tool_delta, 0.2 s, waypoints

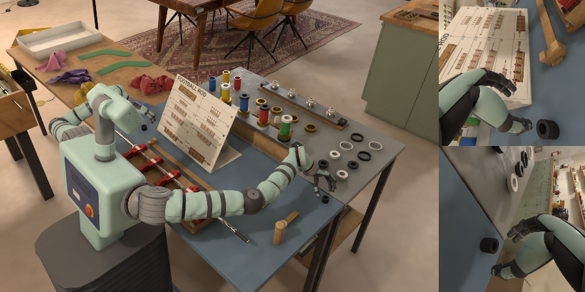R 418 1046 983, 24 84 -48, 88 1 47, 51, tips 13 8 105, 20 71 105, 5 71 105. L -351 1031 1443, 22 95 24, -95 15 27, 52, tips 12 -8 104, 20 -71 105, 5 -72 105. Base. Camera 1089, 0 64 77, 100 0 0

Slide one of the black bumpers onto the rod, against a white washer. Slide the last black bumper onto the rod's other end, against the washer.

R498508504498495500501t499499500m500500500 L496530514498468533501t500500500i500500500m500500500 B500500500
